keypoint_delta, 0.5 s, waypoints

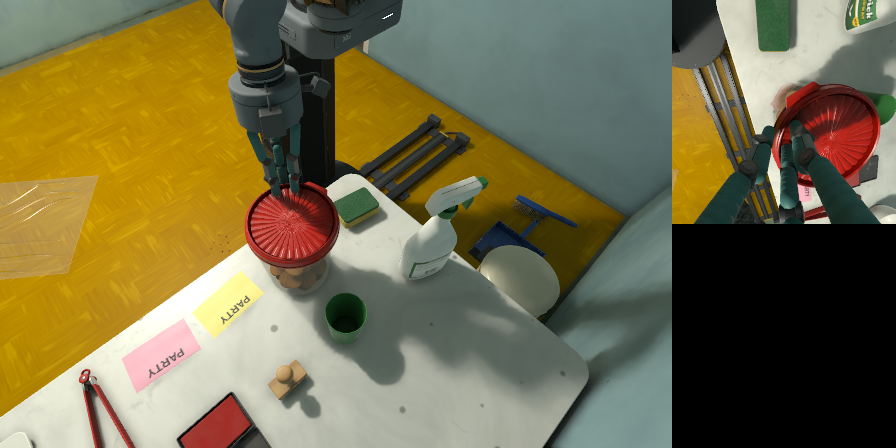R -94 510 412, 4 99 -17, 96 -8 -28, 23. Camera 710, 0 84 54, 100 0 0

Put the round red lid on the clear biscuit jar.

R505511477513501537469508549
